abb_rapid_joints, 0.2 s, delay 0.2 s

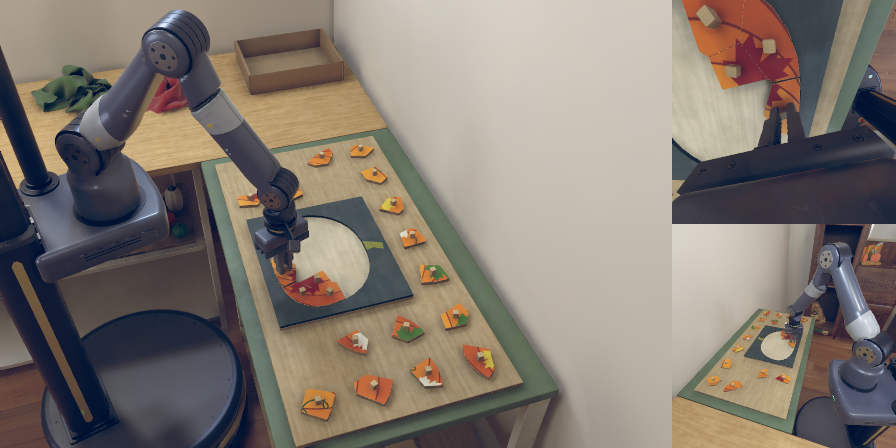R joints 50 48 95 0 37 33, 336 -326 848, 0 0 -100, -99 -13 0, 11. Torso joints 540. Base. Camera -106 -1264 1915, 39 63 -67, 85 -53 0
MoveAbsJ [49.8,48.3,95.3,0.1,36.5,32.9], vmax, fine, tool0;
g_MoveTo 10.9;
Set_torso [540.3];
Set_base [0.0,0.0,0.0];

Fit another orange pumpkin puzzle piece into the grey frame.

MoveAbsJ [50.0,48.9,95.3,0.2,35.9,32.7], vmax, fine, tool0;
g_MoveTo 0.0;
